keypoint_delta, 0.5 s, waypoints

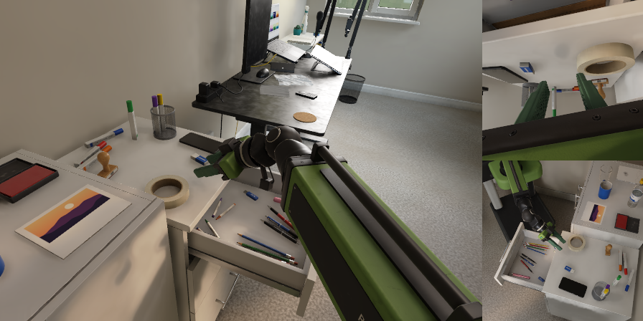R -68 429 614, -66 58 48, -48 17 -86, 47. Camera 1223, 3 55 83, 100 -6 0

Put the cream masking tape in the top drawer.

R447499486513510502495489511
